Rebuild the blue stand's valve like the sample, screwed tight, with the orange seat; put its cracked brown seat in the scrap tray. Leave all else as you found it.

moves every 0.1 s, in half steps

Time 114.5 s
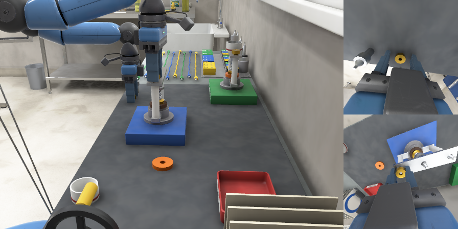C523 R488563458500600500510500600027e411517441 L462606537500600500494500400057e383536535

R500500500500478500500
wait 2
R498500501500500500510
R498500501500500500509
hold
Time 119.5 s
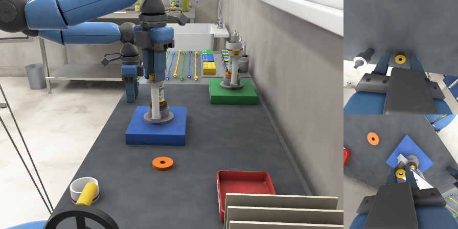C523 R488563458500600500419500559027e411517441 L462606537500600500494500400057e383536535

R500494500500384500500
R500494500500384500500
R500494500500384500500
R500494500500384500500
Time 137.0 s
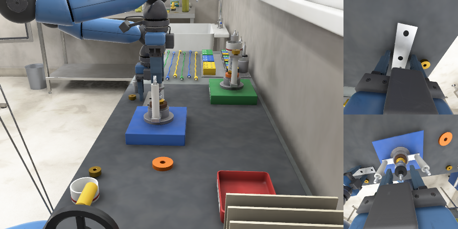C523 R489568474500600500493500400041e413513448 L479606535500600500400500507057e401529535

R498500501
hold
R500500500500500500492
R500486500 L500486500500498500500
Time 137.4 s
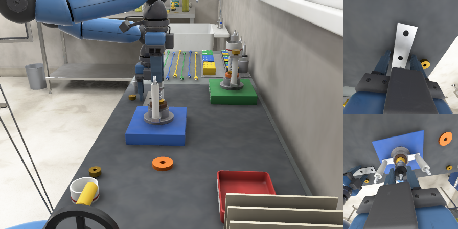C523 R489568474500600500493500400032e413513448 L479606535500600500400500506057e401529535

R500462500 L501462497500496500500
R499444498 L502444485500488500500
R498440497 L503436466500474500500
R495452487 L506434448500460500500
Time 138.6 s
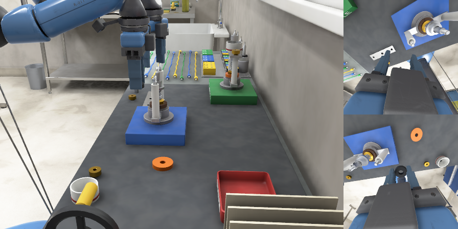C523 R477566444500600500493500400032e401525434 L485563499500600500441500419057e409523521

R481578448 L514454417500440500500
R483586456 L514466415498442501500
R485590463 L513478416498444501500
R488592472 L510488427500454500500
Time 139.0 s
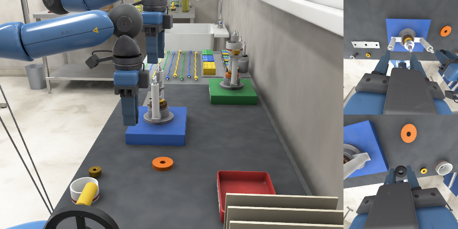C523 R474585435500600500493500400032e395529430 L488556480500600500481500402057e416516512

R492594482 L507496445500468500500
R496586489 L504500467499480498500
R498570497 L503500489
R500548500
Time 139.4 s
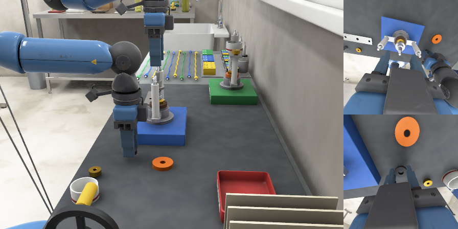C523 R473603432500600500493500400032e394529429 L489556474500600500493500400057e418513507

R501530502 L499498503498500501500
R500516500
L500500500500500500500
hold
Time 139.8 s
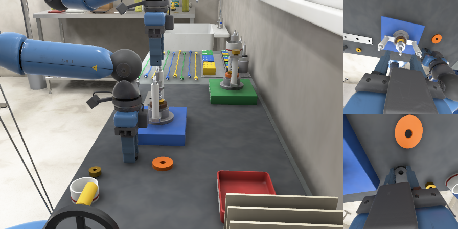C523 R473606433500600500493500400032e395529429 L489556474500600500494500400057e418512508

hold
R498500501500500500517 L500522500500500500483
L500546500
L500558500
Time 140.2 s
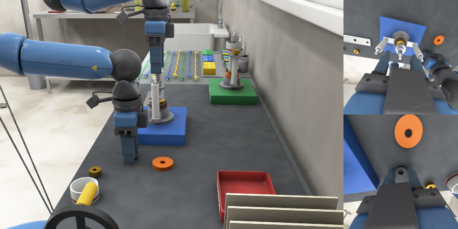C523 R473606433500600500493500400045e395529429 L489563474500600500494500400057e417513508

R500500500 L500560500
L498548501
L498532501
hold
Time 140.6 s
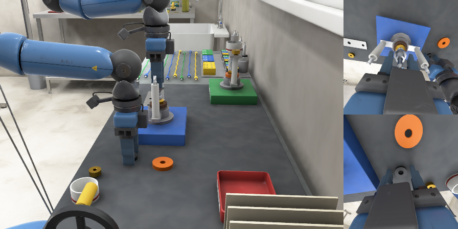C523 R473606433500600500493500400049e395529429 L489573474500600500494500400040e417514508

L499502498
hold
L498500501
L498500501500500500479
hold
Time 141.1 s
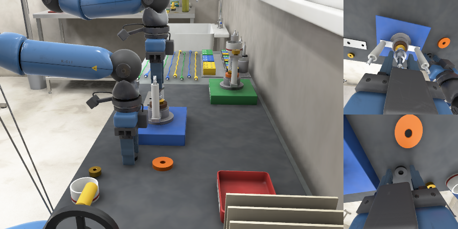C523 R473606433500600500493500400049e395529429 L488573474500600500494500400040e416514508

hold
hold
hold
hold
L500500500500500500492
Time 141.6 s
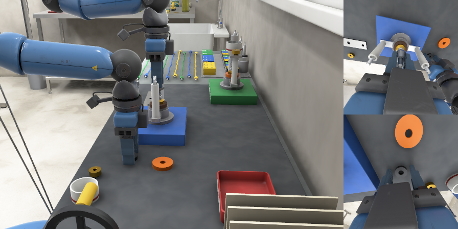C523 R473606433500600500493500400049e395529429 L488573474500600500494500400023e416514508

hold
L500494500
L502470499
R500496500 L502442499
R500474500 L499424498
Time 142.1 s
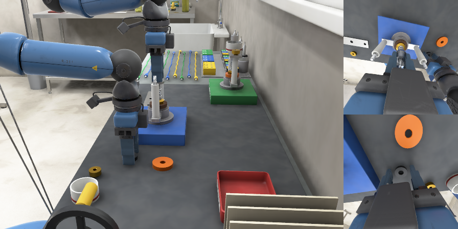C523 R473606433500600500493500400049e395529429 L489566474500600500494500400023e417514508

R498448501 L497420499
R501426506 L495438508
R505414516 L487462522
R511412531 L474482543499500494500
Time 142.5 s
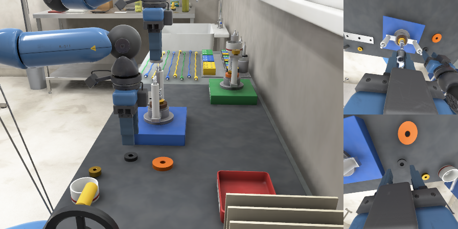C523 R473591434501600500493500400049e393530430 L487553476500600500494500400023e417514509

R517416544 L462498565496500489500
R519418552 L453512581496500489500
R519420556 L448524589497500490500
R520424558 L448542584501500497500
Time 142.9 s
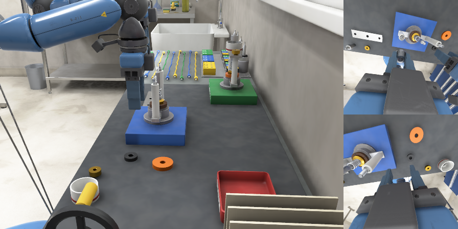C523 R478572445500600500493500400049e399526434 L477555493509600496493497400023e403527520

R521428559 L451556578504500507500
R527440565 L455570569505500513500
R531452575 L458580562505500513500
R531468579 L464586556503500510500
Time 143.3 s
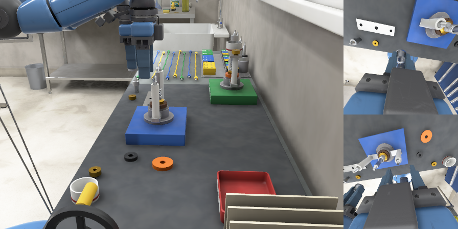C523 R483559460500600500493500400049e408519441 L467571509501600499493500400023e391533527

R529480576 L470588551
R522490561 L475594540
R515496540 L481598527
R507500519 L490590511
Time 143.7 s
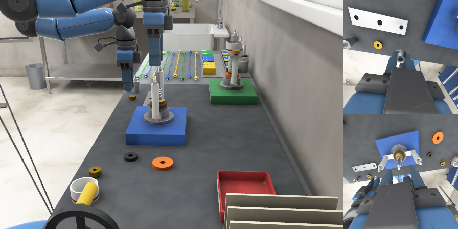C523 R488556474500600500493500400049e414512448 L461592518499600500494499400023e383536531

L497574502
L500548500
L500526500
L500510500
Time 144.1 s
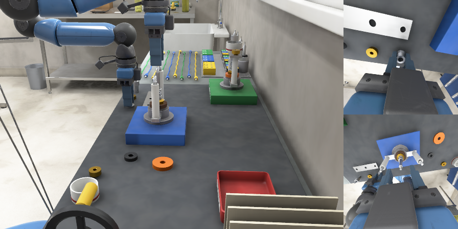C523 R489556474500600500493500400049e414512448 L461604518500600500494500400023e383536531

L500502500
hold
hold
R500530500500500500487 L499500498500500500525
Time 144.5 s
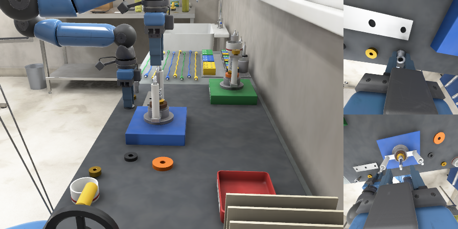C523 R489556474500600500493500400049e414512448 L461605518500600500494500400023e383536531

R500562500
R499580498
R500584500
R500568500
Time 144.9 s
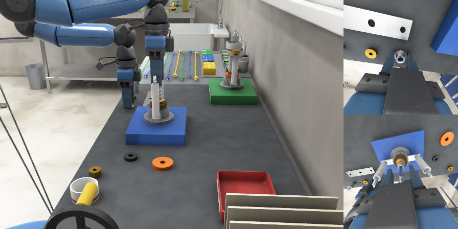C523 R489573474500600500493500400038e413513448 L461605518500600500494500400043e383536531

R500542500
R500518500 L498498501
hold
hold
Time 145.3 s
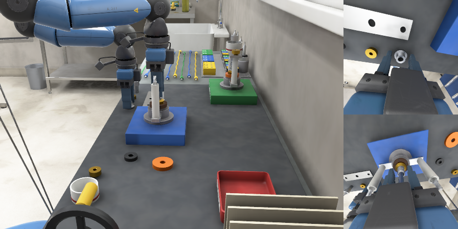C523 R489579474500600500493500400036e413513448 L461605518500600500494500400048e383536531

hold
R500500500500500500478
hold
hold
hold
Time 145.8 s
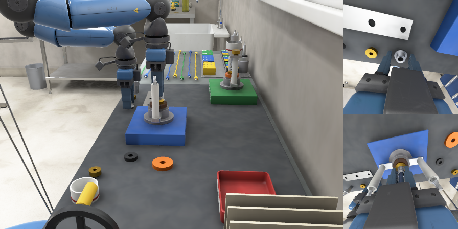C523 R489579474500600500493500400020e413513448 L461605518500600500494500400048e383536531

hold
hold
R498484501
R500456500500500500492
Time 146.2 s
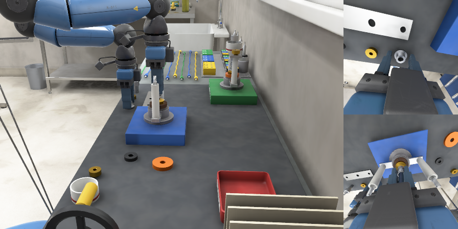C523 R489576474500600500493500400019e413513448 L461605518500600500494500400048e383536531

R500434500
R497420499
R497416499
R500420500
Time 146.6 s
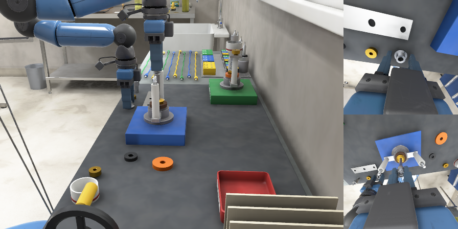C523 R489558474501600500493500400019e413513448 L461605518500600500494500400048e383536531

R497434495 L502486499
R488454484 L502460496501500497500
R472474465501500495500 L503442486499500491500
R458486446505500481500 L505438474499500482500
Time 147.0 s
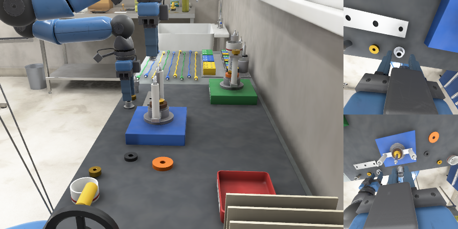C523 R485549469504600501493501400019e412515446 L462595516505600499494500400048e381536531

R447502431506500478500 L507434461499500475500
R439526425 L509430453499500470500
R442550430499500503500 L515430447498500466500
R450570439495500515500 L517436446497500464500
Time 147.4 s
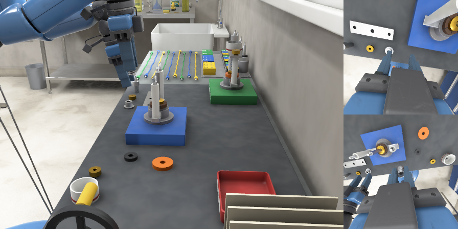C523 R472557453510600503493503400019e396528437 L464580505529596499494501400048e374538531

R454580446494500517500 L516446441496500465500
R456584449495500515500 L519460435497500467500
R457584451498500508500 L518476429497500467500
R458584448499500503500 L519488422497500467500
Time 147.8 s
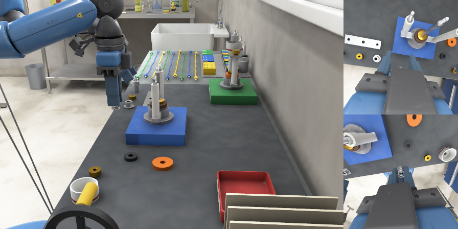C523 R463576442500600500493500400019e386533432 L469572491552585497494500400048e369538530

R460584452 L527502424498500473500
R467588459 L541514429499500482500
R479588473 L547520442498500489500
R490578487 L541520464
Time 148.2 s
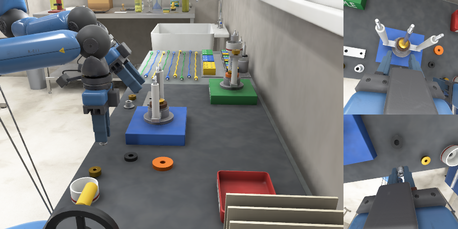C523 R456595434500600500493500400019e377536429 L477575476563578496494500400048e375537525

R496558498 L528514484
R498536501 L510506494
R498516501 L500500500
R498504501
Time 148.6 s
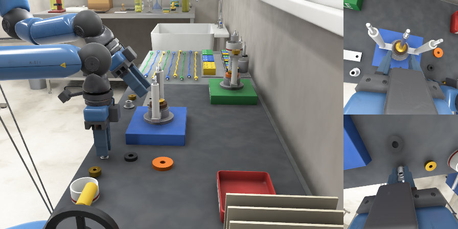C523 R456603434500600500493500400019e376536429 L480577475562578496494500400048e378536522

hold
hold
hold
hold
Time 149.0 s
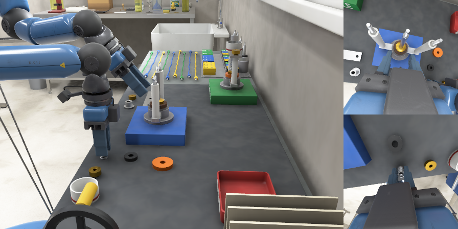C523 R456603434500600500493500400019e376536429 L480577474562578496494500400048e378536522

hold
L498500501
hold
L500500500
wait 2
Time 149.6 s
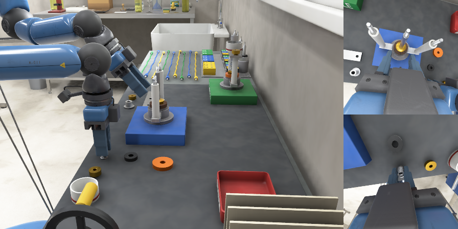C523 R456603434500600500493500400019e376536429 L480577475562578496494500400048e378536523

R500500500500500500540 L521506499
R500500500500500500540 L538514498
R500500500500500500540 L547518497
R500500500500500500540 L543518498502502499500
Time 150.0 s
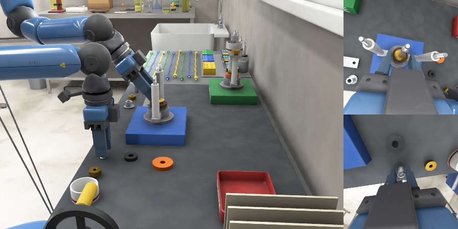C523 R456603434500600500493500400035e376536429 L488580474562578496494500400048e383535520

R500500500500500500536 L528518497
L513518499
L503510501
hold
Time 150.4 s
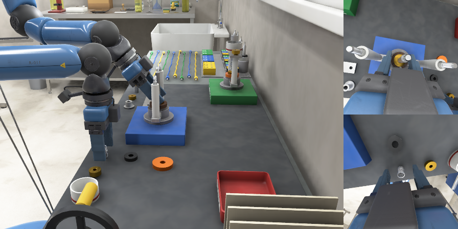C523 R456603434500600500493500400064e376536429 L491583474563578496493500400048e386533518

hold
hold
hold
hold
L500498500500500500480
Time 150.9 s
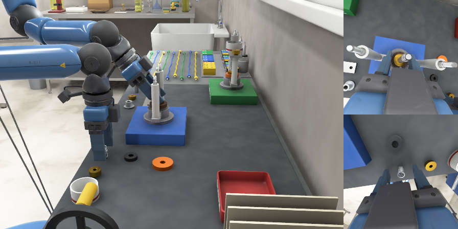C523 R456603434500600500493500400064e376536429 L491583474563578496493500400048e386533519

hold
hold
hold
hold
hold
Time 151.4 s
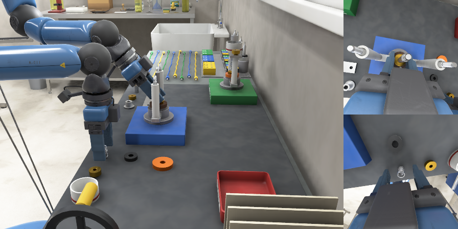C523 R456603434500600500493500400064e376536429 L491583474563578496493500400033e386533519

L500500500500500500491
hold
L500486500
L500460500
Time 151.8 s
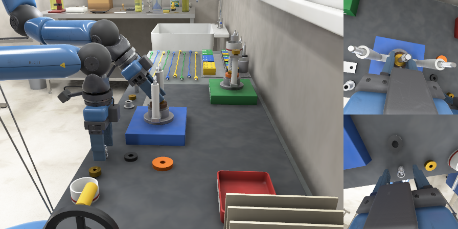C523 R456603434500600500493500400064e376536429 L491582474563578496493500400033e386533519

L500438500
L499424498
R500484500 L500418500
R502458503 L500418500
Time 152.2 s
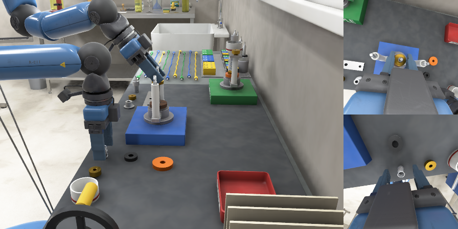C523 R456601434500600500493500400064e376536429 L491566474563578496493500400033e387533518

R505444513500500493500 L499428503
R510444524499500482500 L501442506
R513446537497500476500 L502462520
R518442545499500470500 L505480539
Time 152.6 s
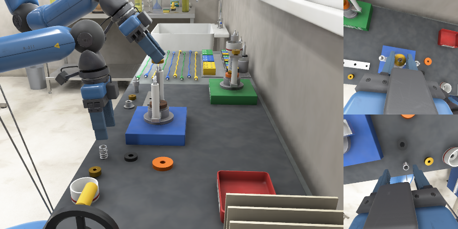C523 R458589439512599499493500400064e372537430 L491553476563578496493500400033e389532517

R522440552498500466500 L507494563
R522444557497500464500 L511498584
R524454560497500464500 L513500597
R525468566498500466500 L515500600
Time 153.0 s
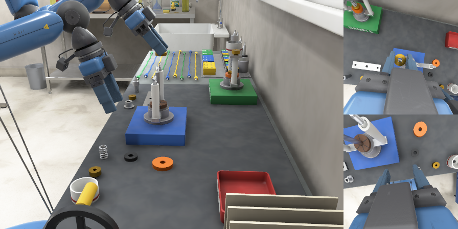C523 R463577451538593497493500400064e365538431 L493553493563578496493500400033e387534524

R527480570498500466500 L515498600
R527492570498500469500 L514500599500498500500
R535504567498500473500 L513500592
R551516563499498479500 L511500582
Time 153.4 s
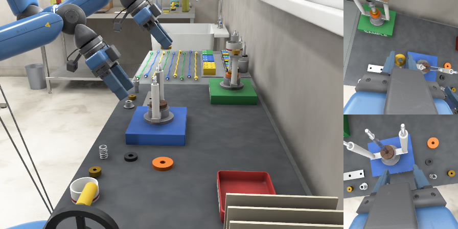C523 R470575467558581495493500400064e365538433 L497553515563578496494500400033e386535530

R553520550500498488500 L507496563
R544518532 L505492539
R528512516 L503492517
R511506503
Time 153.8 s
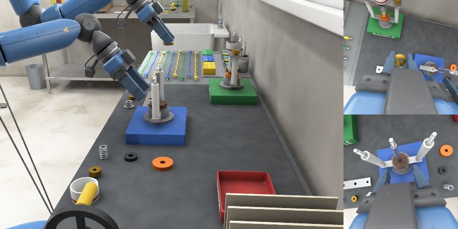C523 R480579475563578496494500400064e373536438 L498552525562578496494500400033e387535533

L499496498
hold
R498498501
hold
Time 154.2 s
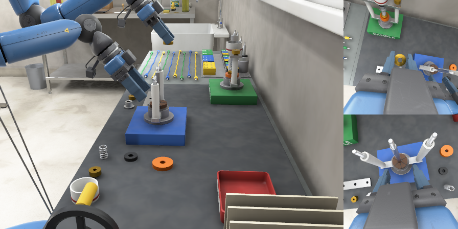C523 R480579475563578496494500400064e373536438 L498551525563578496494500400033e387535533

hold
R501500502
hold
hold
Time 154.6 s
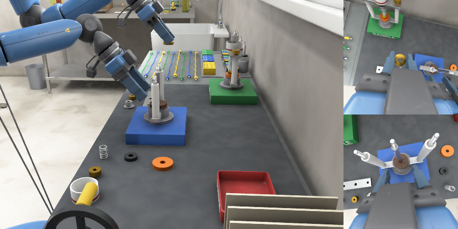C523 R480579475563578496494500400064e373536438 L498551525563578496494500400033e387535533

hold
R518506499
R540514497
R547516497
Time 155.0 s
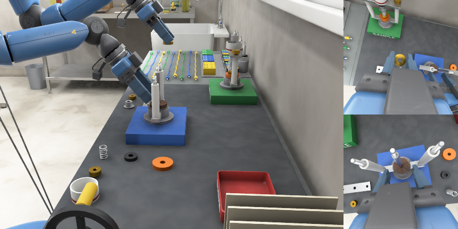C523 R486581475563578496494500400064e377535440 L498551525563578496494500400033e387535533

R542518496
R528518497
R513516499
R502510499
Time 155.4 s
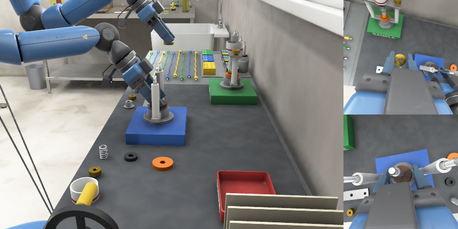C523 R491585474562578496494500400064e383533442 L498551525563578496494500400033e387535533

hold
hold
R500500500
R500500500500500500480
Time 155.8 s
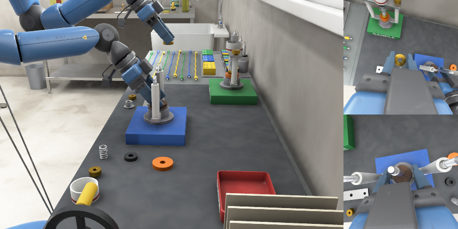C523 R491585474563578496494500400064e383533442 L498551525563578496494500400033e387535533

hold
hold
hold
hold
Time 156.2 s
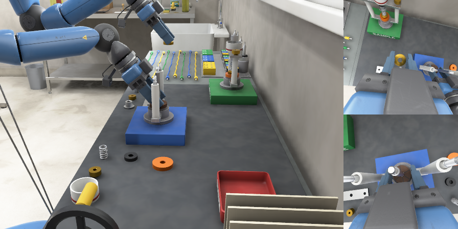C523 R491585474563578496494500400049e383533442 L498551525563578496494500400033e387535533

hold
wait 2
R500494500500500500492
R500472500
R500446500
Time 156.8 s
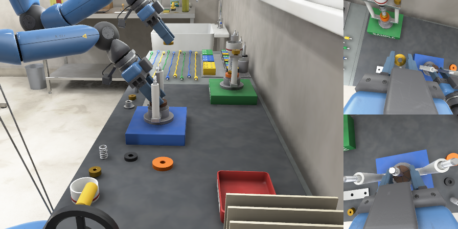C523 R491583474563578496494500400049e382533441 L498551525563578496494500400033e387535533

R500430500
R500420500
R500416500
R500418500
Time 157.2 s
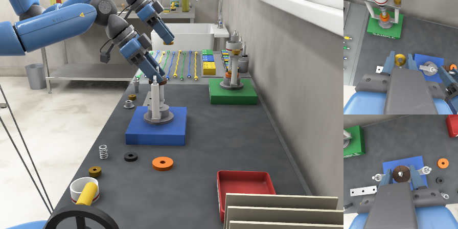C523 R491566474563578496494500400049e383533442 L498551525563578496494500400033e387535533

R502426499
R504438495
R509462480
R518482464
